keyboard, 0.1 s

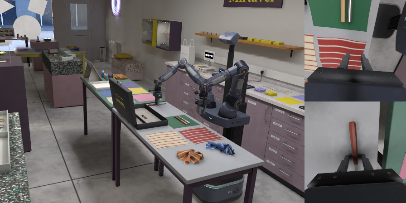R 83 909 2810, 0 100 0, -40 0 92, 39. L 430 783 2233, 0 100 0, 90 0 44, 35. Base. Camera 1774, 1 30 95, 100 -4 0

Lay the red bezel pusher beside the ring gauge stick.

R> x6
